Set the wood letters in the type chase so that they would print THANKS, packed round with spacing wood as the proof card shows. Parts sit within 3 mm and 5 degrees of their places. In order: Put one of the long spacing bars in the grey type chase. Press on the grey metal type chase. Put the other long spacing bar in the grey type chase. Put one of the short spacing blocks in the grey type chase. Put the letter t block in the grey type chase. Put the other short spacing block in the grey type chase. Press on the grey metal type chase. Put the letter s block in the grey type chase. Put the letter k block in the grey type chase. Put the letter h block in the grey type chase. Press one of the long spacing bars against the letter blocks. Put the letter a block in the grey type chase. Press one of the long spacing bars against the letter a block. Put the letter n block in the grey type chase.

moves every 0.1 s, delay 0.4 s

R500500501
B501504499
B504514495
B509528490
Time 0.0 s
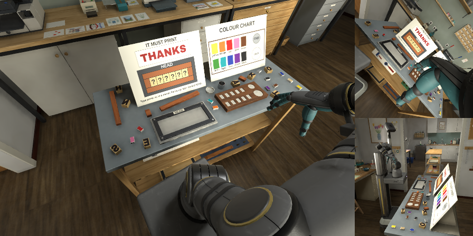C553 R572584313500600500450500587081t513490603i518589604m503590605e523549250

B514541485
B517550481
B518556479
B519558479
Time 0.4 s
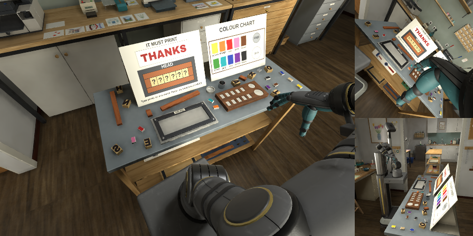C553 R571584313500600500450500587081t513490603i518589604m503590605e522549250

B519557479
B517551481
R500500502 B513542484
B509530489
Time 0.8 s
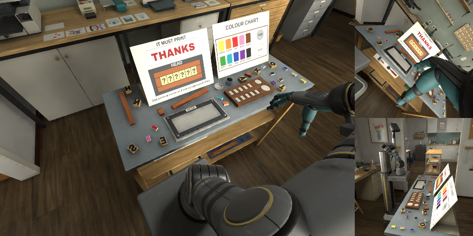C553 R572584313500600500450500587081t513490603i518589604m503590605e523549250

B505517494
hold
hold
hold
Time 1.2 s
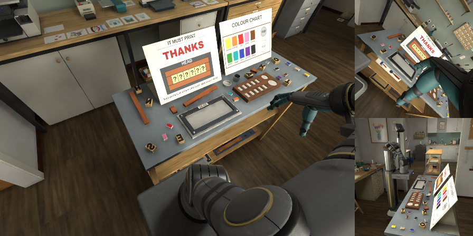C553 R572584313500600500450500587081t513490603i518589604m503590605e524549250

hold
hold
hold
hold
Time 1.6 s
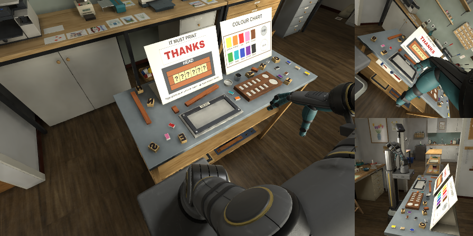C553 R572584313500600500450500587081t513490603i518589604m503590605e523549250

R493502505500498500500t500505501i500495501m500494500
R485506510500495500500t500511501i500489501m500489500
R471513520500489500500i500488501m500488500
R458518528500484499500t500513500i500488500m500488500
R446524536500480499500t500512500i500489500m500488500
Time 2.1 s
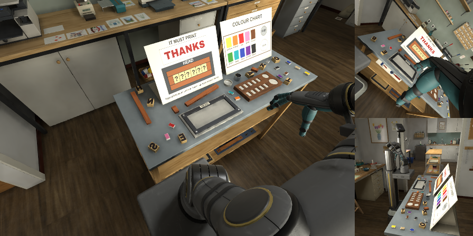C553 R571584314500600500450500586081t513490604i518588605m503589605e523549250

R438527540501478499500t500512500i500489500m500488500
R434528542501476500500t500502500i500500499m500498500
R433528543501476500500t500511499i500495499m500497499
R433529543501476500500t500501500i500497500m500498500
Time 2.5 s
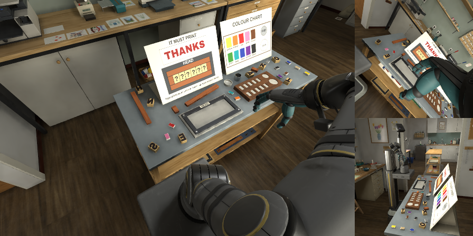C553 R559590322501600500436500577056t513505604i518573606m503574605e523550248

R433529543501476500500t500504500i500495500m500495500
R434529543501475501500t500501500i500497500m500495500
R434529543501475501500t501512498i500493499
R434529544501476500500t500501500i500499500
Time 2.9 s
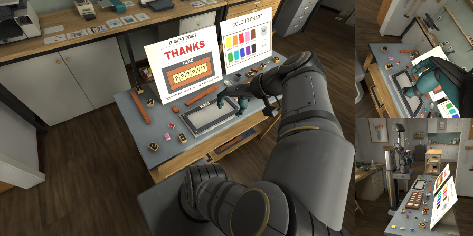C553 R536600337502600501417501555040t513514604i518567605m503568605e527548253

R433529544502476500500t500508499i500494500m500497500
R433529544502476500500t500496501i500502501m500500501
R433530544502476501500
R433530544502476501500m500501500
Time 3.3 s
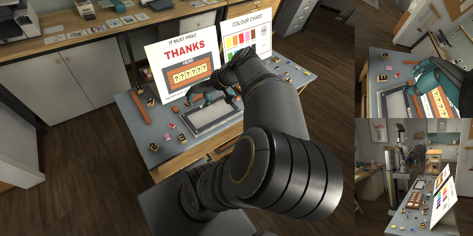C553 R513610352501600502404501528030t513520604i518561605m504563605e526543272

R433530543502476501500
R434530543502476501500
R434530543501475501500
R436535542501476501500
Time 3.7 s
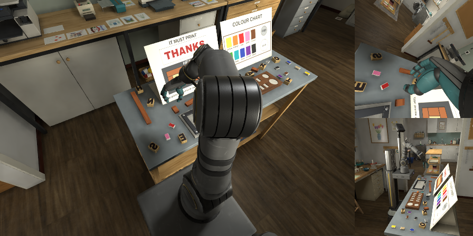C553 R490620367501600503400501499033t513517604i518562606m503563606e513545296

R440540540501478501500
R451548533502482501500
R463552524502486501500
R479545514501492501500
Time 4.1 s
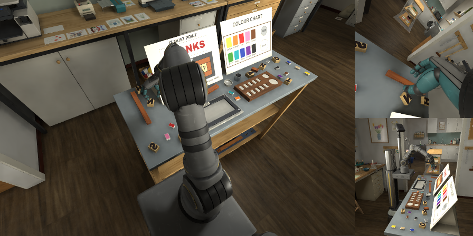C553 R467631381499600503405500470034t513516605i518563606m504563605e500559317

R490534508
R497518503501499501500
hold
hold
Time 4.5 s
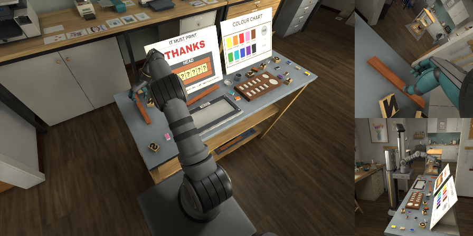C553 R453648390498600504412500453034t513516605i518563606m504563605e493579331

hold
hold
hold
R501500501
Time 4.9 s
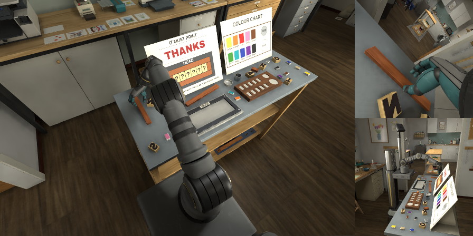C553 R451653391498600505412500452034t513516605i518563606m504563605e493582332

R501499501
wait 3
R500506501
R500512502
R500516502
R500516502500501500500
R500513501
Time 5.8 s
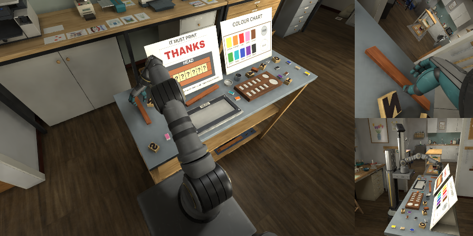C553 R452652391498600505412500452034t513516605i518563606m504563605e493582333

R501509500
R501505500
hold
hold
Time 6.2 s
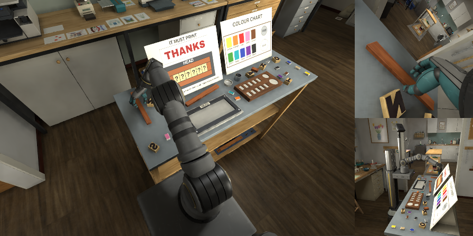C553 R452658392498600505412500452034t513516605i518563606m504563605e493585334

hold
R500499500t500504500i500496500m500497500
Rt500506500i500494500m500495500
R500498500499499500500i500494500
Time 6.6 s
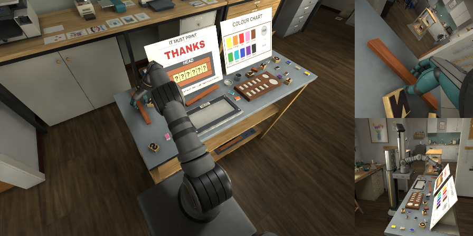C553 R452660392498600505412500453034t513516605i518563606m504563605e493586334

Rt500505500i500494500m500495500
Rt500504500i500494500m500495500
Rt499500500i500499500m500495500
Rt500502499i500497499m500499500
Rt500507498i500495498m500500499
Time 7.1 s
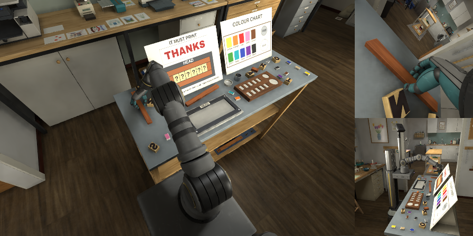C553 R452659392498600504412500452024t513521605i518557606m504558605e493586334

hold
R500499500m500499499
R500493500
R501484499t501506499
R504470490
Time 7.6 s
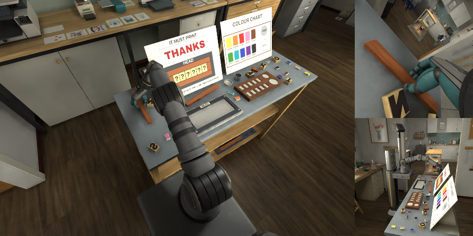C553 R452659392498600504412500452022t513521604i518555605m503556605e493587334

R509460478
R518465459501501501500
R528477444500504500500e511436455
R544490443500511500500e519442453
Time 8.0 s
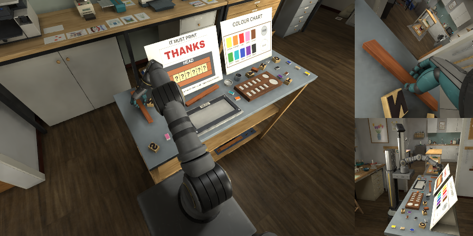C553 R452656392498600504412500452022t513522604i518555605m503557605e493583333

R558496453500519500500e526452457
R568500472500527500500
R573500487500533500500
R575501498500536500500
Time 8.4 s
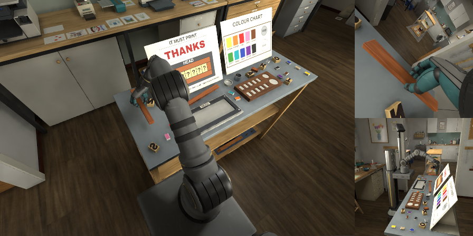C553 R458646378497600505411500455022t513522604i518555605m503557605e497562319

R576500504500538499500
R575500506500538499500
R574500507501537499500
R574500507501537499500
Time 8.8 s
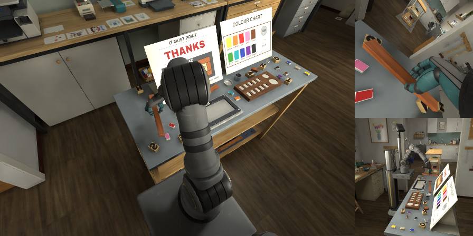C553 R481645368498600507401499486022t513522604i518555605m503557605e508551309

R574500507501537499500
R574500507501538499500
R573501507501537499500
R568503507500535498500
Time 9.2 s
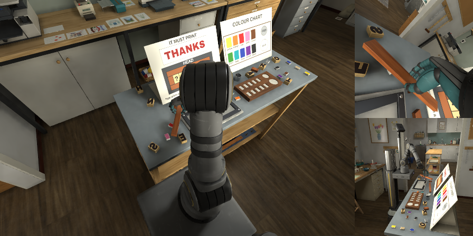C553 R508645370502600507405499532022t513522604i518555605m503557605e515548304

R560506506500530498500e505505511
R543510504500522499500
R527511503500514499500t502507499
R512508502
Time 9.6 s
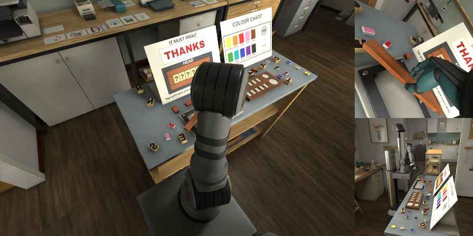C553 R534646372506600507429499570022t513522604i518555605m503557605e519548304

R504504501
hold
hold
hold
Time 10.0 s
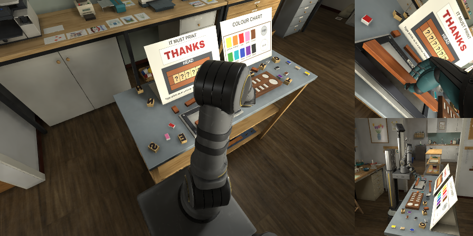C553 R548649373508600504449500586022t513522605i518555605m503557605e520550309

hold
hold
R499500501
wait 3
R498499499502500501500
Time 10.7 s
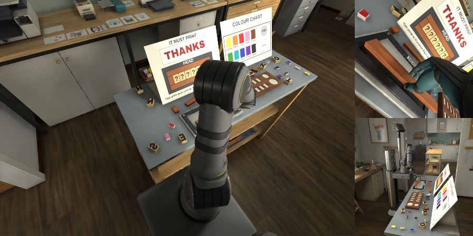C553 R549650373509600504450501587022t514522605i518556605m503557605e520550309

R497499499504500501500
R497504499
R498509500502500501500
R499512500
R499511500
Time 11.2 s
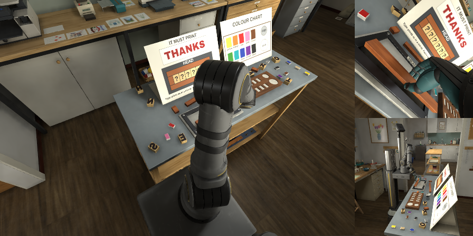C553 R548650373508600506450499587022t514522605i518556605m503557605e521550308

R499507499
R498504499
R497501499
R497501499
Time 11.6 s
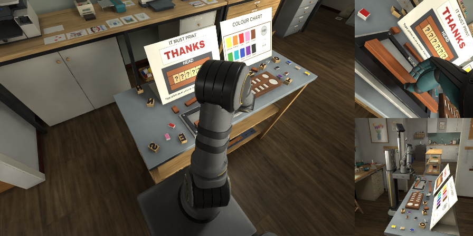C553 R548653373507599508450496586022t514522605i518556605m503557605e521551310

R498502499499500501500
R499504500498500503500
R501504500498500504500
R502504499498499503500
